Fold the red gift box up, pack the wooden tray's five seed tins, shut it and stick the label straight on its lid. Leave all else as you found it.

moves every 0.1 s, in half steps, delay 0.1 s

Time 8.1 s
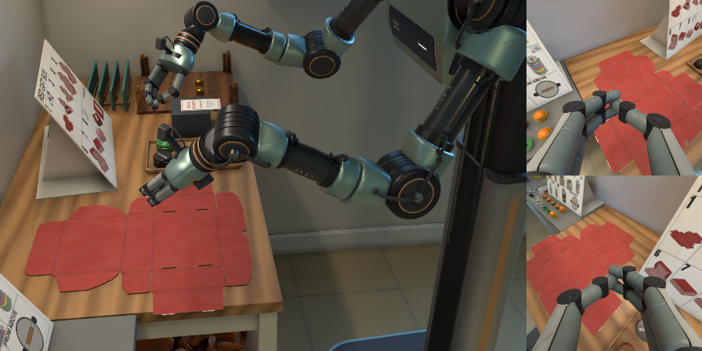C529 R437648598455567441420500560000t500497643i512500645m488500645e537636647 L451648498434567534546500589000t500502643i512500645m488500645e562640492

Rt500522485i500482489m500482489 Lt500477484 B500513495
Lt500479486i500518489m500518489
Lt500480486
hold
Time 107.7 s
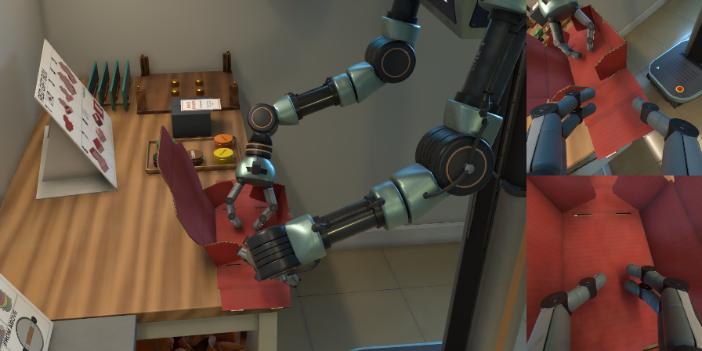C529 R492700552487579440401485502025t500481643i512524646m488521645e571622602 L503689499497569573579546459049t500533645i512467646m488468647e576618476

L520488483488540542500t500497500i500503500m500503500
L521490485488538542500t500507502i500496501m500496501
L520490486488538542500
L518492487487538540500i500496501
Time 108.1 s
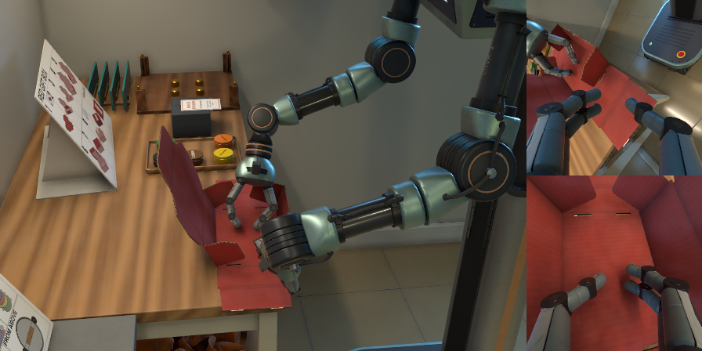C529 R492700552487579440401485502025t500481643i512524646m488521645e571622602 L508687495495575566546561435035t500526644i512473646m488474646e584620473

L517498486488538539500
L517512486492530531500
L516526484494518521500
L511546485496508508500
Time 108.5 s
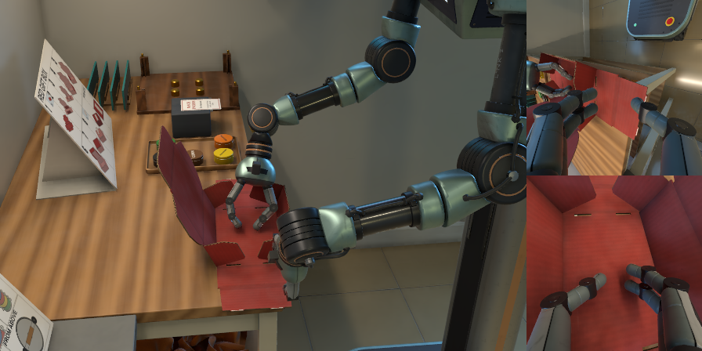C529 R492700552486579440401485502025t500481643i512524646m488521645e571622602 L511687492491578562509562422045t500531645i512469647m488470646e591620471

L507558489
L503556497500500500500
L503548503
L500526506
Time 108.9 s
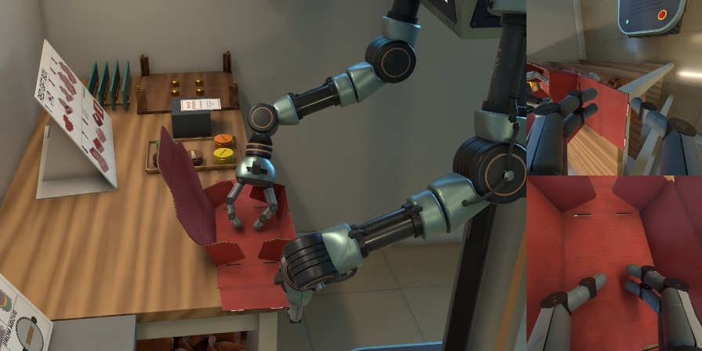C529 R492700552487579440401485502025t500481643i512524646m488521645e571622602 L513698489491578561504562422045t500531645i512469647m488470646e588620472

L501508504
L501500502
hold
L500498503
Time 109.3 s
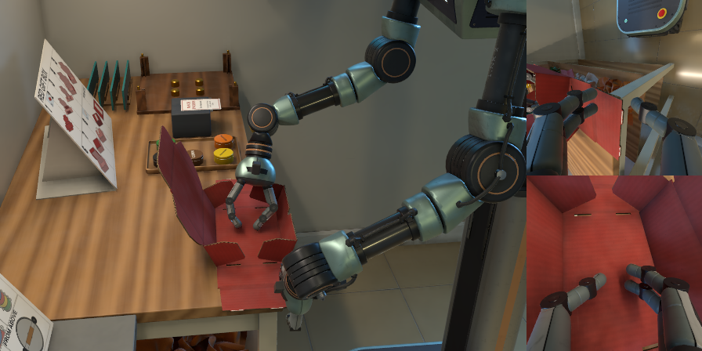C529 R492700552486579440401485502025t500481643i512524646m488521645e571622602 L513702489490579561504562421045t500531645i512469647m488470646e587620474

L498498520
L497496537
L497482534
L498464523
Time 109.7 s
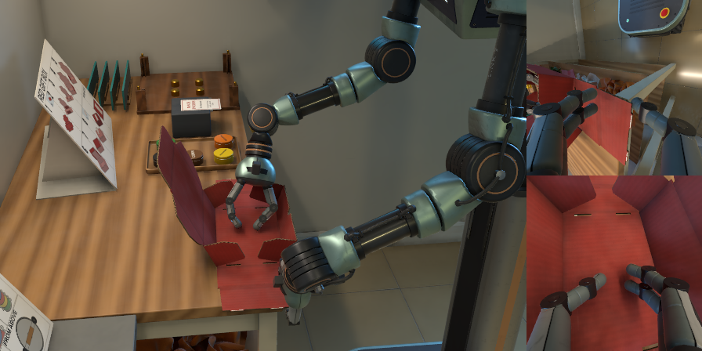C529 R492700552487579440401485502025t500481643i512524646m488521645e571622602 L512701494490579561504562421045t500532645i512469647m488470646e587621476

L496452514
L496450511
L496454517
L494454524t500499500
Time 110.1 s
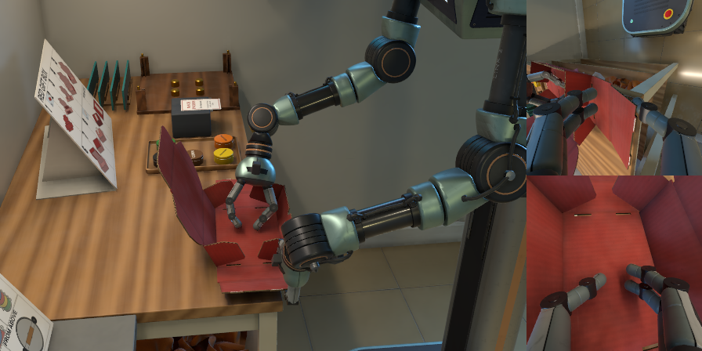C529 R492700552487579440401485502025t500481643i512524646m488521645e571622602 L512692497490579561504561421046t500532646i512469647m488470646e591622476

L492456528
L490458529
L490460532
L490460535t500498499
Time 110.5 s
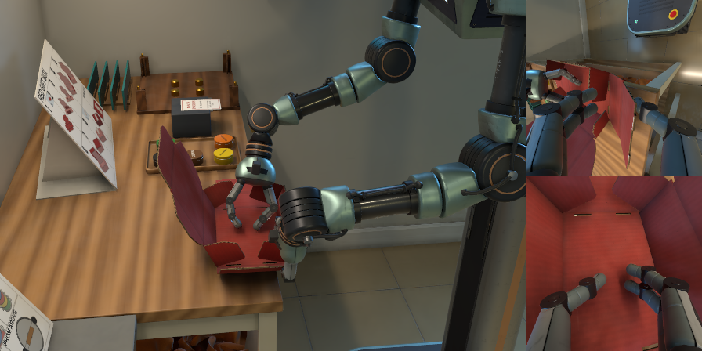C529 R492700552487579440401485502025t500481643i512524646m488521645e571622602 L510683502490579561504561421046t500533646i512469647m488470646e593622478

L492466533
L494472526t500497499
L498488513
L500506494t500498500
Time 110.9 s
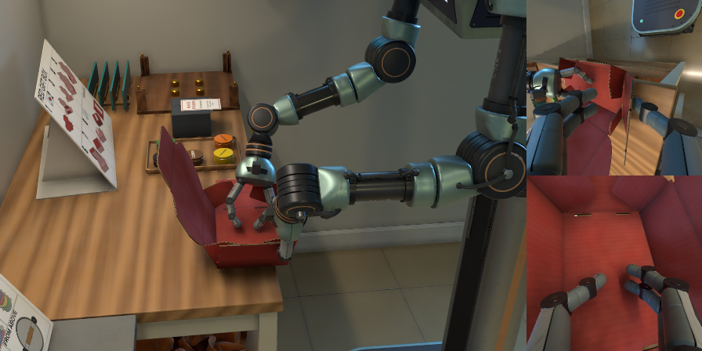C529 R492700552487579440401485502025t500481643i512524646m488521645e571622602 L509676508490579561504562421045t500532645i512469647m488470646e593623482

L506526474t500498500
L510540460
L513542453
L513538444
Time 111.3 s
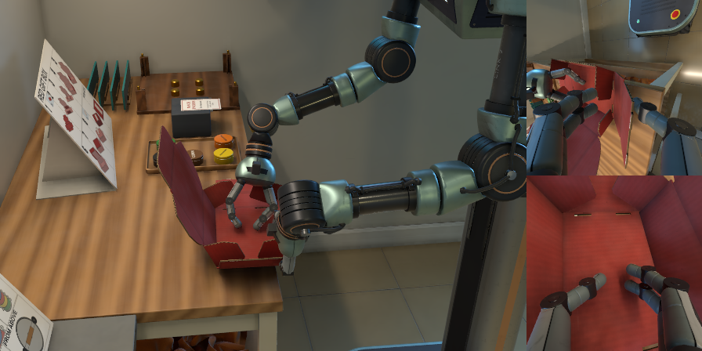C529 R492700552487579440401485502025t500481643i512524646m488521645e571622602 L510682502491579561504562421044t500531645i512469647m488470646e593622478

L511526433t500500501
L509516424t500501500
L508514425t500501500
L508520435t500501500
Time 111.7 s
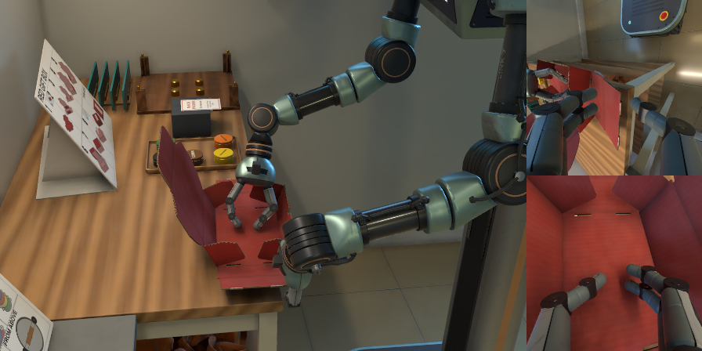C529 R492700552487579440401485502025t500481643i512524646m488521645e571622602 L512688487490578561504562421044t500531645i512469647m488470646e592619469

L502538456
L498554479
L494550502
L493534516
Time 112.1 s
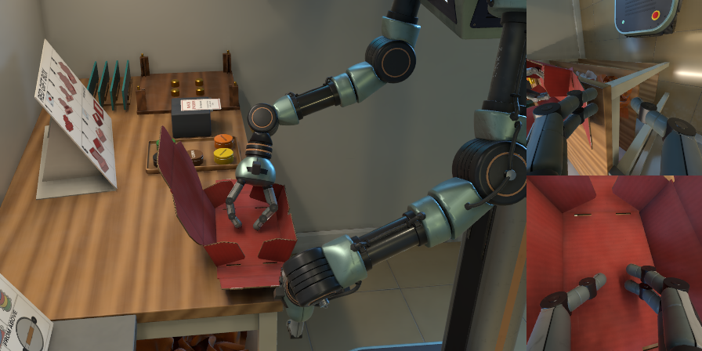C529 R492700552487579441401485502025t500481643i512524646m488521645e571622602 L513697478490578562504562422045t500531645i512469647m488470646e587617466

L490510537
L485488554
L478470558502500499500
L469460560503500495500m500493502
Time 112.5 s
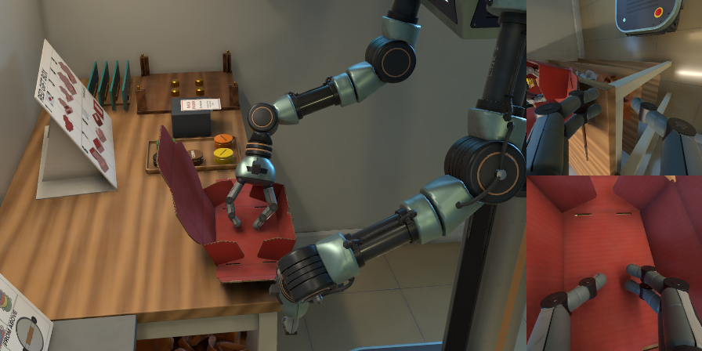C529 R492700553486580441401485502025t500481643i512524646m488522645e571622602 L511698485490578562504562422041t500531645i512471646m488475645e585618470

L463454552504500492500m500494502
L465454545504500492500
L468458543509500495500m500499500
L468464548516500500500
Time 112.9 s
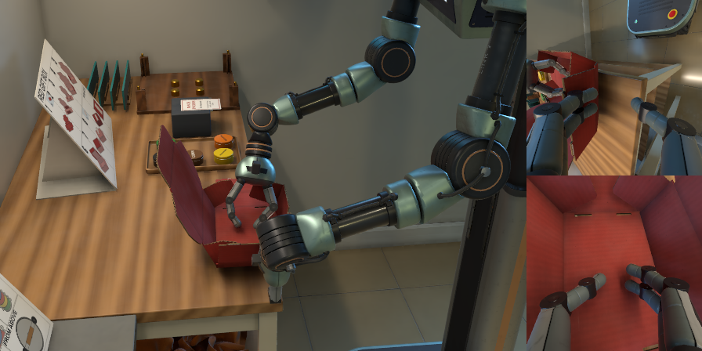C529 R492700553487579441401485502026t500480643i512524646m488522645e571622602 L503688496494576564507565424045t500531645i512470647m488469647e581619475

L467472551520500502500
L470476554517500501500
L478484555514500501500
L490494556
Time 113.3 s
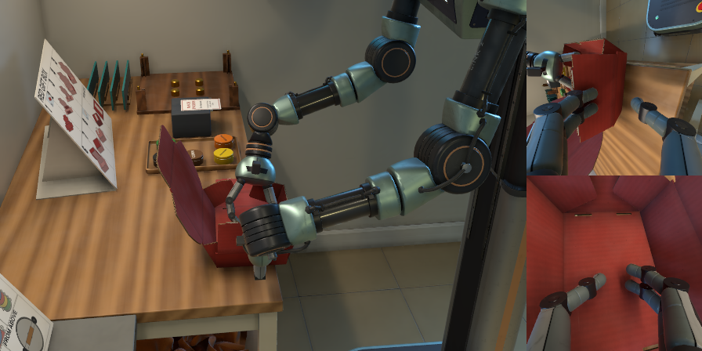C529 R492700553487579441401485502026t500480643i512524646m488522645e571622602 L496682507493567574506574433044t500531645i512470647m488470647e575619479

L495500554503500500500m500499500
L497504552
L498508538494500500500
L498508520489500499500
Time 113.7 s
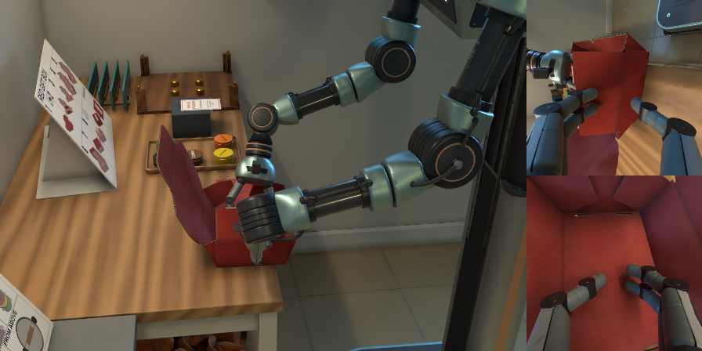C529 R492700553486579441401485502026t500480643i512524646m488522645e571622602 L495683518493566575506575435045t500531645i512470647m488470647e574620485

L501502489494500500500
L505496459503500500500
L505500438
L504504434503500500500
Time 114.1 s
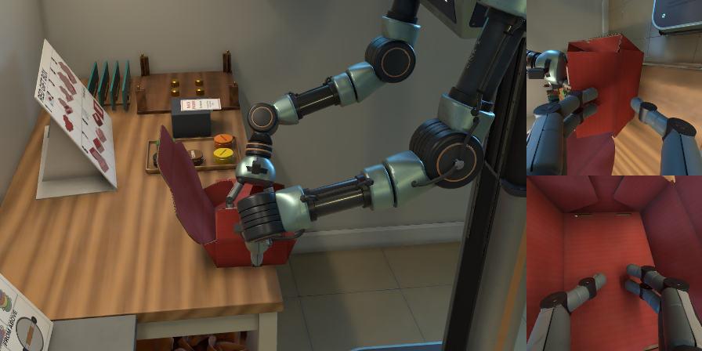C529 R492700553486579441401485502026t500480643i512524646m488522645e571622602 L496683513493567574506574433045t500531645i512469647m488469647e574620485

L506508432m500501500
L507508440
L503506461
hold
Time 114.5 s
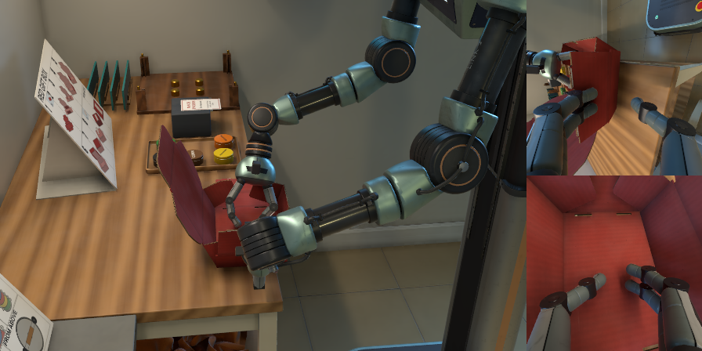C529 R492700553487579441401485502026t500480643i512524646m488522645e571622602 L497685499493567574506575434045t500531645i512469647m488469647e573618476

hold
hold
R510504505497500497500
R509486508495500497500
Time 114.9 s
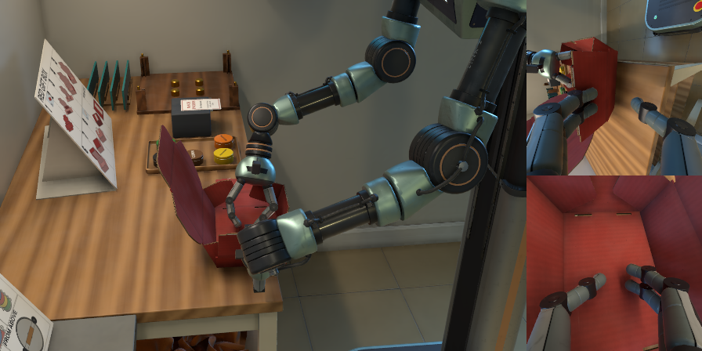C529 R492700553487579441401485502026t500480643i512524646m488522645e571622602 L497685499493567574506575434045t500531645i512469647m488469647e572617475

R506452510484504500500 L501498502
R503416510474508506500t500498500i500501500m500501500
R507406520472508508500t500499500
R507412533474506506500
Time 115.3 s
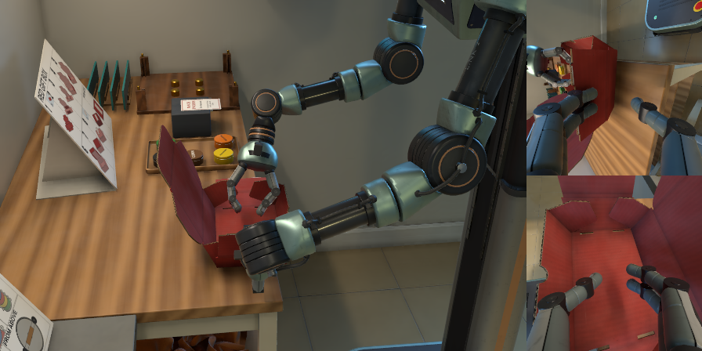C529 R493688555483571432402484508033t500475645i512524646m488525646e577624605 L497685499493567574506575434045t500531645i512469647m488470647e573617475

R507428552481502503500
R504446573489498499500
R501470588494492492500
R499492595495486488500
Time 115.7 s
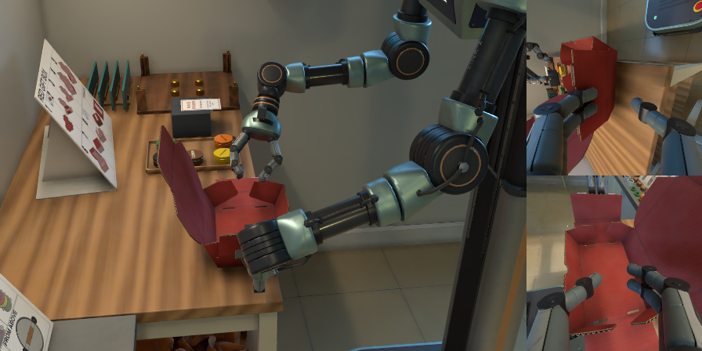C529 R494675567482563424402484510033t500475645i512525646m488525646e583625617 L497685499493567574506575434045t500531645i512469647m488470647e573617475

R499502601496482485500
R500506602497482484500
R497506599498482486500
R498506591497482487500
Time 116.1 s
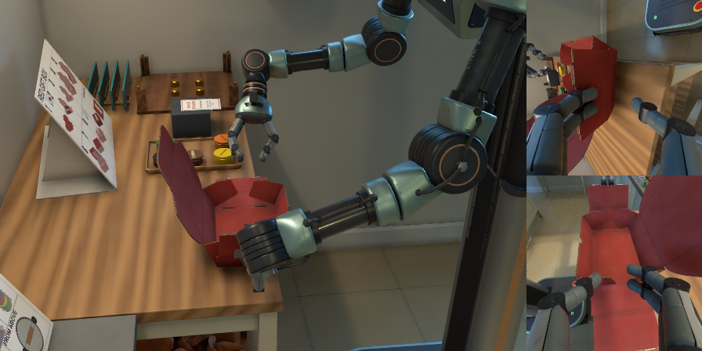C529 R493675588498562422400495498033t500475645i512525646m488525646e573622635 L497685499493567574506574434045t500531645i512469647m488470647e573617475

R499502558
R502500521500496497500
hold
hold
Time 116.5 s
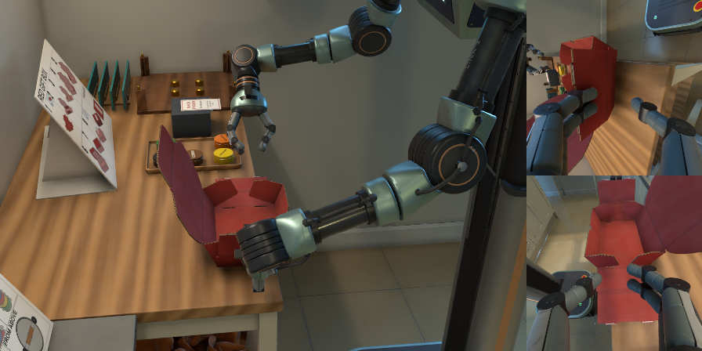C529 R493676599507561421400500491033t500475645i512525646m488525646e566618641 L497685499493567574506574433045t500531645i512469647m488470647e573617475

R503498497
R502498499
R500504500t500490500i500509500m500509500
R496516501t500482500i500517500m500517500
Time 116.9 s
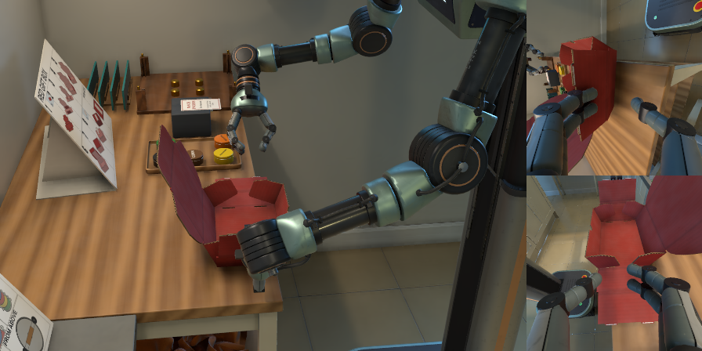C529 R493676598507561421400500491034t500474645i512525646m488525646e566618641 L497685499493567574506574434045t500531645i512469647m488470647e573617475

R491524502t500476500i500524500m500524500
R491526502t500474500i500527500m500526500
R494526502t500475500i500525500m500525500
R494526502t500475500i500527499m500527499
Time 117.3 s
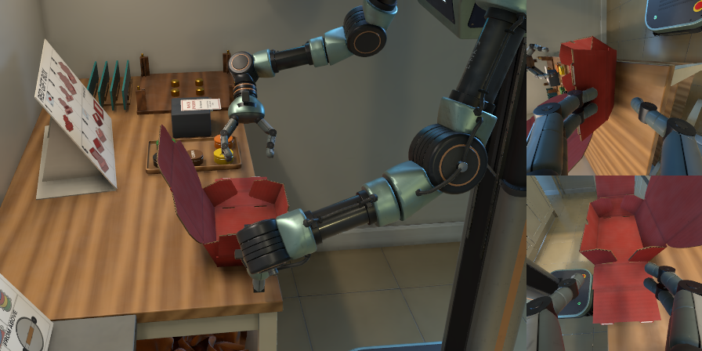C529 R491681599507561421400500491091t500445646i512553647m488553647e562618639 L497685499493567574506574434045t500531645i512469647m488470647e573617475

R491526502t500473494i500526494m500527494
R492524499t500475488i500527487m500527487
R495524497503498500500t500475483i500528483m500527483
R496524493t500480484
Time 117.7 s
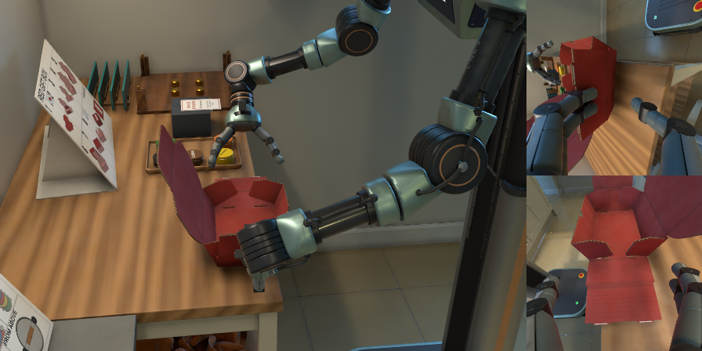C529 R489687599507561421400500491126t500413638i512586639m488587639e557617637 L497685499493567574506574433045t500531645i512469647m488470647e573617475

R496522485504500502500
R499522480506500500500t500496495m500504497
R498522479506500500500
R499522477506500500500
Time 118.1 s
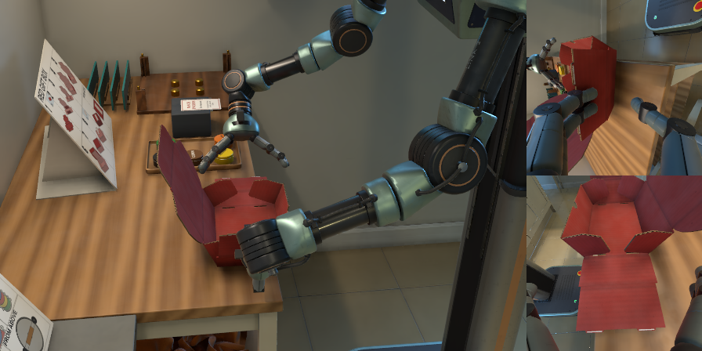C529 R488693596507564423400500490126t500398626i512602629m488601629e553616633 L497685499493567574506574434045t500531645i512469647m488470647e573617475

R499522477506500500500
R499522477506500500500
R499516483
hold
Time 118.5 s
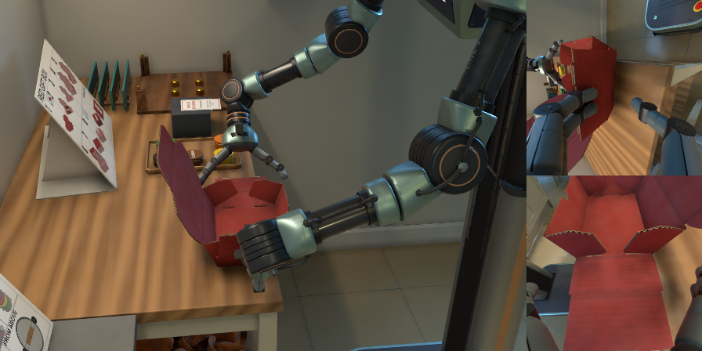C529 R487698591508566425400500490126t500399626i512602629m488602629e550615629 L497685499493567574506574434045t500531645i512469647m488470647e573617475

hold
R503498500501500502500
hold
hold
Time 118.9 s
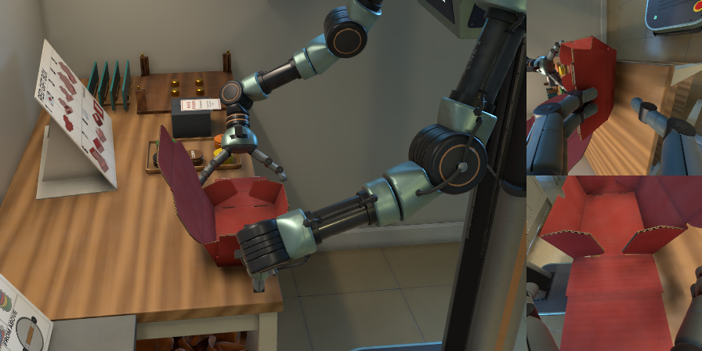C529 R487699590507567426400500490126t500399626i512602629m488602629e549615628 L497685499493567574506574434045t500531645i512469647m488470647e573617475

R504500481
R506502464
R507502455
R505502456
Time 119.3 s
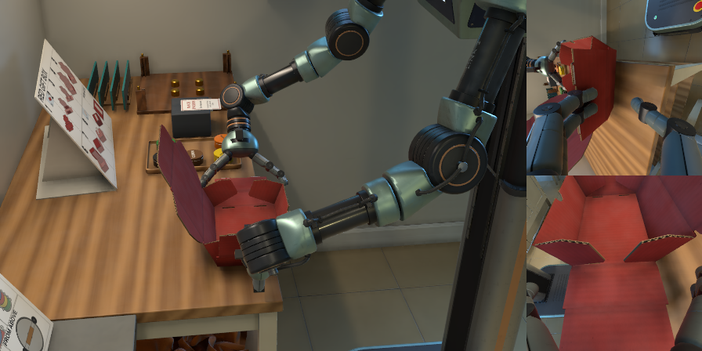C529 R488699585507567426400500490126t500399626i512602629m488602629e550616626 L497685499493567574506574434045t500531645i512469647m488470647e573617475

R507502455
R505502459
R504500473
hold
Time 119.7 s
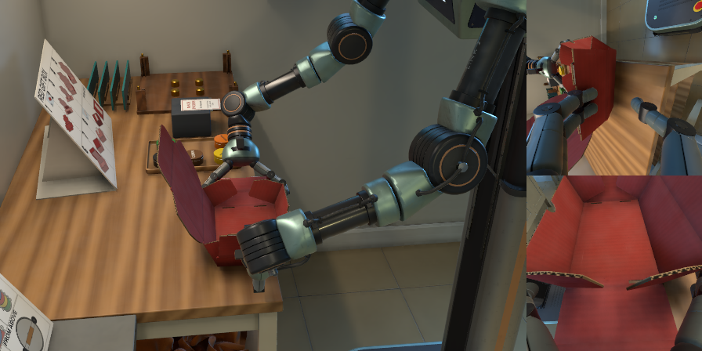C529 R488700576507567426400500490126t500399626i512603629m488602629e551617621 L497685499493567574506574434045t500531645i512469647m488470647e573617475

hold
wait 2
R503496500t500504504i500495503m500495503
R504494499t500511510i500486508m500487508
R504494499497500500500t500511510i500501499m500487508
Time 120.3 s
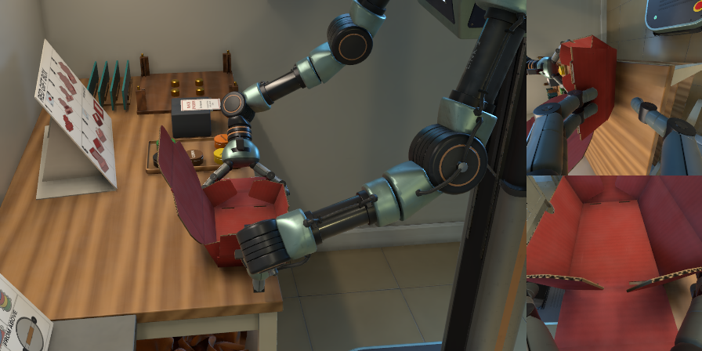C529 R488700576507567426400500490126t500400627i512601629m488601630e551617620 L497685499493567574506574434045t500531645i512469647m488470647e573617475

R504494499t500512509m500488508
R504492499t500504502i500496502m500499500
R504492499t500513506i500483510m500493504
R504494499497500500500t500523509i500476513m500485507
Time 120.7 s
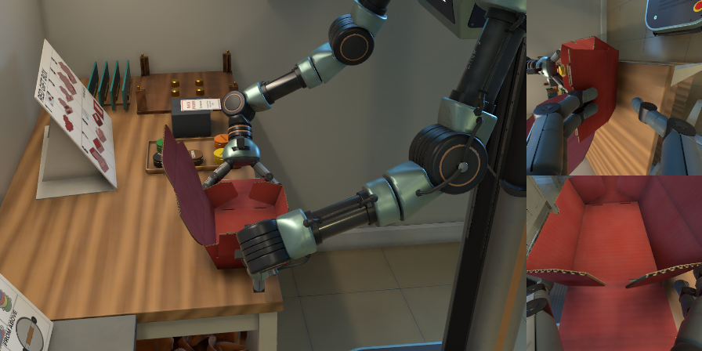C529 R489699575507566425400500490126t500412637i512599631m488587638e552617620 L497685499493567574506574434045t500531645i512469647m488470647e573617475

R503494497t500526509i500477511m500481508
R503494497t500526508i500476509m500479507
R506492498t500522506i500477508m500480506
Rt500515505i500482507m500484506
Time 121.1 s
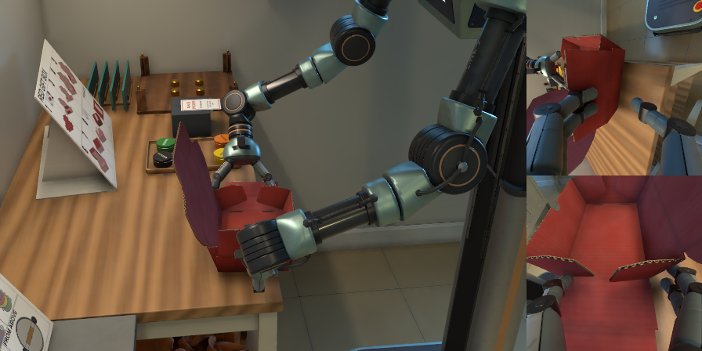C529 R489698575507565424400500490115t500438647i512573644m488569646e553618621 L497685499493567574506574434045t500531645i512470647m488470647e573617475

R504494499497500500500t500503501i500492504m500494503
Rt500494498i500499500m500501500
Rt500490497i500504499m500505498
Rt500476494i500519494m500521494
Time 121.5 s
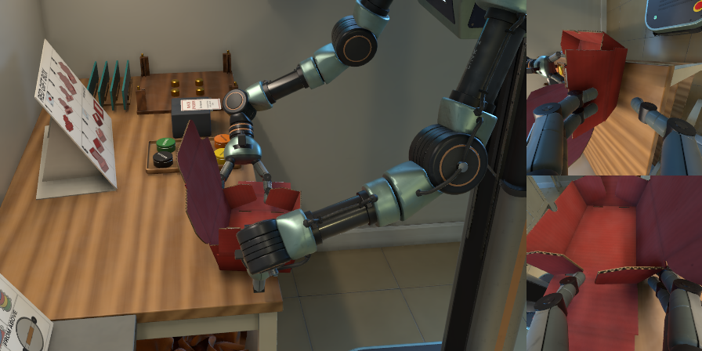C529 R490697575508564424400500490092t500448650i512558650m488557651e553618621 L497685499493567574506574434044t500531645i512470647m488470647e573617475

Rt500478494i500509497m500510497
Rt500485496i500512496m500513496
Rt500487495i500513495m500513495
Rt500492497i500512495m500512495
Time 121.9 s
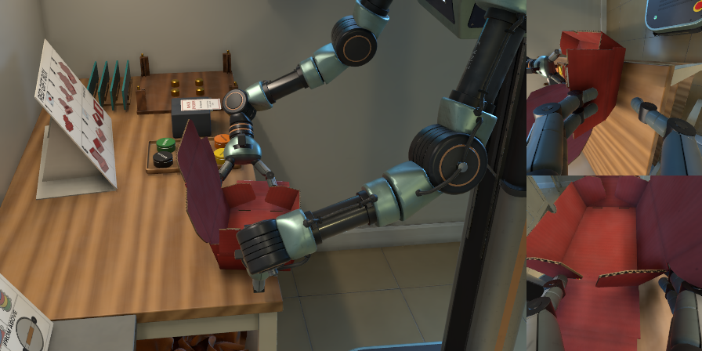C529 R490697575508564424400500490126t500425644i512571646m488571646e553618621 L497685499493567574506574434044t500531645i512470647m488470647e573617475

Rt500494497
Ri500504498
hold
hold
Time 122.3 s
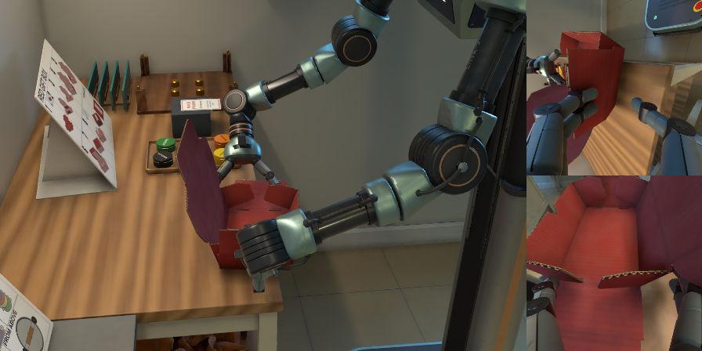C529 R490697575508564424400500490126t500416641i512583642m488583642e553618621 L497685499493567574506574434044t500531645i512470647m488470647e573617475

R503496500
hold
hold
hold
R501500507t500494495i500507494m500507495 L499492480500506500500t500495500i500505500m500505500
